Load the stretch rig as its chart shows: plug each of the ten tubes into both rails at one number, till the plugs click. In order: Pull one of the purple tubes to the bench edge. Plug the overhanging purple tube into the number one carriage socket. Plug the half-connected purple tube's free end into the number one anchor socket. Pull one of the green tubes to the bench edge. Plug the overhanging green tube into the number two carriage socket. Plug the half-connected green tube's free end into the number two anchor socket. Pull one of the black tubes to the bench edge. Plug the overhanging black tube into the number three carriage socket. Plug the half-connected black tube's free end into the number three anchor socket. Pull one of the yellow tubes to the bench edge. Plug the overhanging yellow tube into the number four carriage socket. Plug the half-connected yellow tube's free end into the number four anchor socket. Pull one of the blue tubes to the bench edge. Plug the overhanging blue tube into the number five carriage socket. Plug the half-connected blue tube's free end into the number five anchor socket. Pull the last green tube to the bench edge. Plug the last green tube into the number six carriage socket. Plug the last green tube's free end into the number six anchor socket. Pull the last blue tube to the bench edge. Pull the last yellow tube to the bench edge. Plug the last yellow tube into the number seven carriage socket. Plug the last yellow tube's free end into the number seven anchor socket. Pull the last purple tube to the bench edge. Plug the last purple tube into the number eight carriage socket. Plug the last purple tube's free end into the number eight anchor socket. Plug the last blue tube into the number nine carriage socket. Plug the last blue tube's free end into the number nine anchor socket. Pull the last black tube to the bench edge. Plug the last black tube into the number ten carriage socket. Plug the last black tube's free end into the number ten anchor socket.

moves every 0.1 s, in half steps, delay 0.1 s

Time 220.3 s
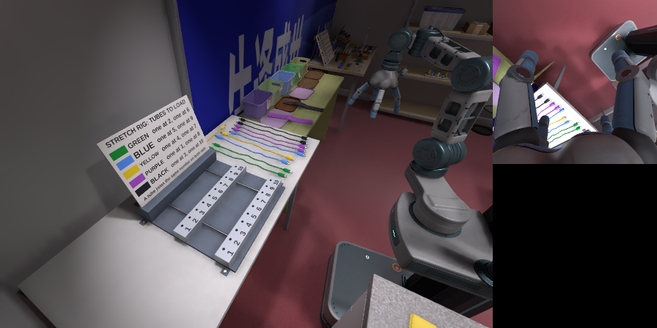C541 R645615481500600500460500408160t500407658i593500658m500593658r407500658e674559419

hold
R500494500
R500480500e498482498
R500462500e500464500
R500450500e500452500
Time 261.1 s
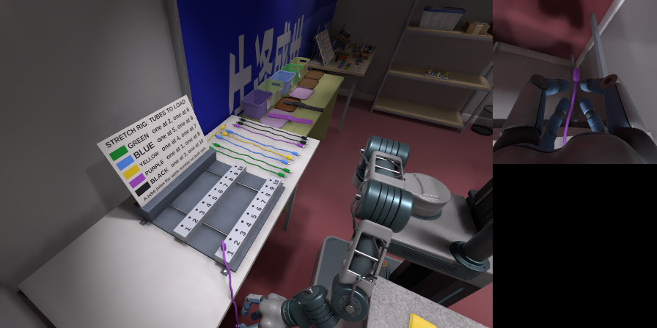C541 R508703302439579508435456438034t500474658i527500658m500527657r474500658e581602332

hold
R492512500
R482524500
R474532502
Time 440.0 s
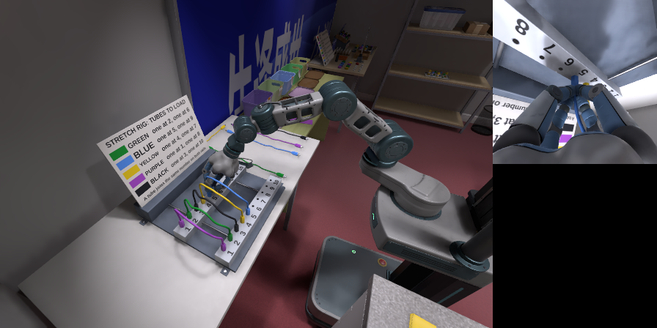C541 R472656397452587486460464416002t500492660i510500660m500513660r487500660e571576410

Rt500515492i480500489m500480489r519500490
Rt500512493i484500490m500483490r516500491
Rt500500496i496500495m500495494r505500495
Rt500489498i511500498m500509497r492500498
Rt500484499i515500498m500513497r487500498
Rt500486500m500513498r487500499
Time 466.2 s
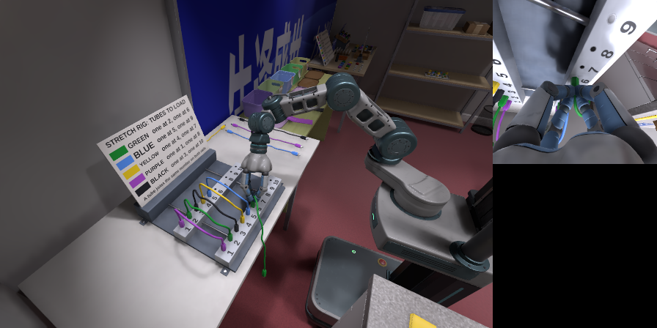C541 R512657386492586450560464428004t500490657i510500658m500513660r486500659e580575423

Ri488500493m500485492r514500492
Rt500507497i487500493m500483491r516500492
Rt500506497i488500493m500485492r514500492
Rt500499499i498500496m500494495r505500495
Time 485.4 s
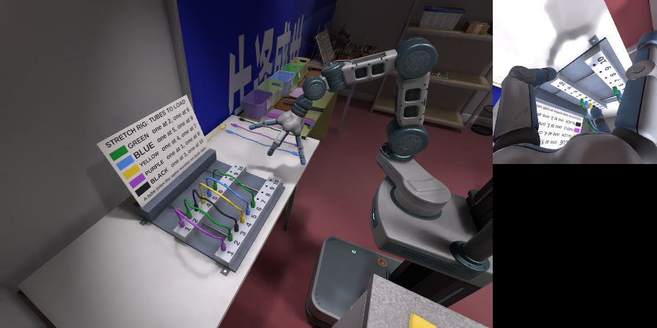C541 R535639435457589488463470412093t500446658i624500638m500558658r376500638e626551427

R537532551508504488500t500512481m500488491
R537534551506504488500t500513472m500487481
R539534551506504488500t500511479m500486471
R539534551508504488500t500511488m500489477
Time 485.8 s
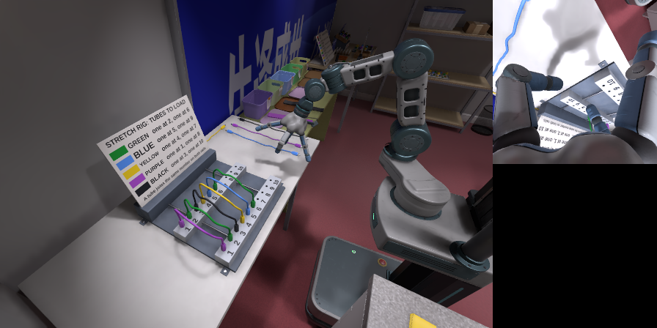C541 R543646446464593493459477412060t500463639i624500638m500542650r376500638e627552430

R539532551508502488500t500510497m500490487
R539532551508502488500t500505499m500490495
R539532551508504488500t500502499m500499498
R539534551508504490500t500505497i498500502m500497496r501500501
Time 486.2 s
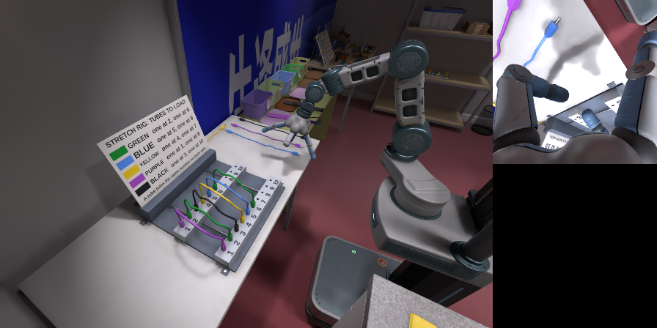C541 R553654458473596499455486412032t500475627i624500638m500527628r376500638e626554434

R539534551508504490500t500502500i500500499m500496500r499500500
R539532551506504488500t500502499i498500501m500494498r501500501
R535530547506504488500t500503497i495500504m500490494r504500504
R533530543508502490500t500501500i501500500m500499500r501500501
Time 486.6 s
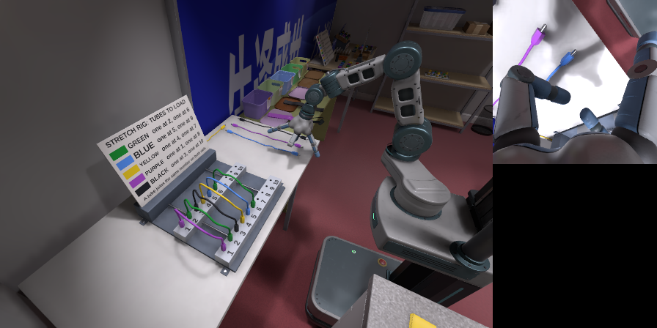C541 R560660468480598503452493412027t500478626i623500639m500524626r376500638e625555437

R527522534506502492500t500498502m500502503r499500499
R516514522504502496500
R506506510i501500499
hold
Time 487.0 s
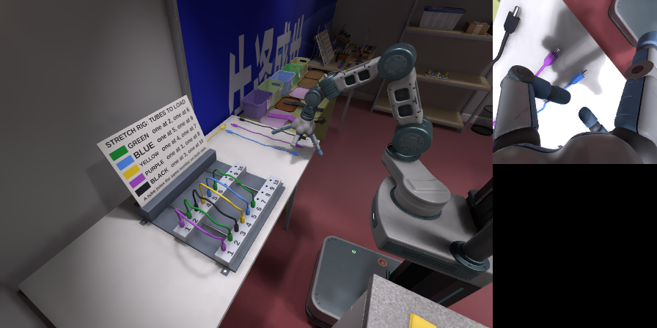C541 R566665475486599507451499413026t500477627i624500638m500523627r377500639e623557439

hold
R500500500
hold
R500504500
R502512500
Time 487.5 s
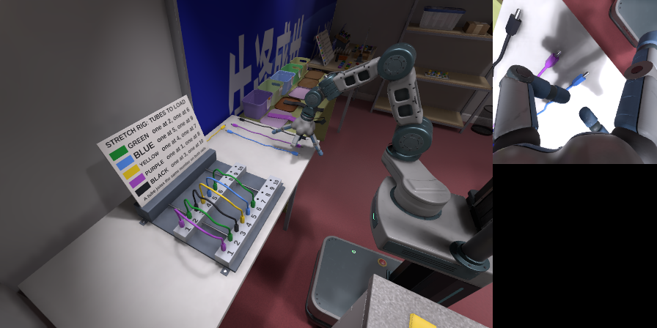C541 R566665476486599507451499413027t500477627i624500638m500523627r376500638e623557439

R504528498
R504546498
R506556498500502500500e482524516
R506558498e482526516
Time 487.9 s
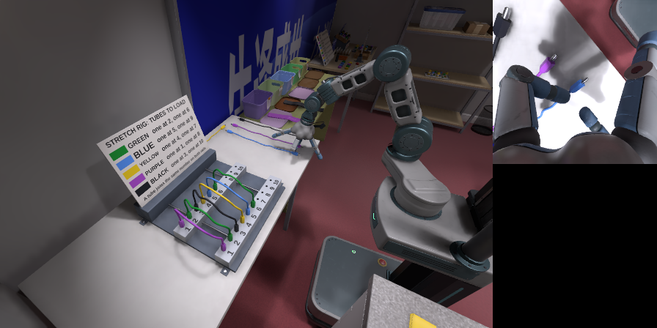C541 R567673475486599507451499413027t500477627i624500638m500523627r376500638e621559441

R506550498e482524514
R502538496
R500524498
hold
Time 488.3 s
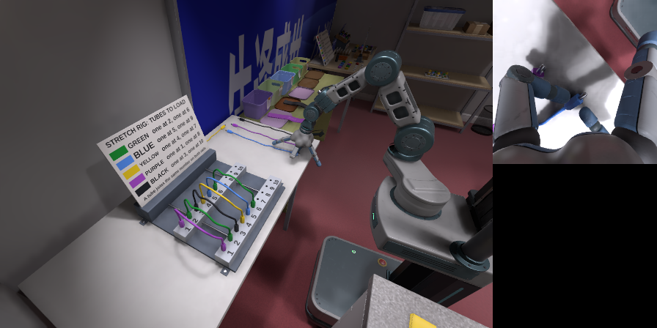C541 R568682475486599507450499413027t500477627i624500638m500523627r376500638e617564444

hold
hold
Rt500505500m500495500
hold
Rt500500501m500499499
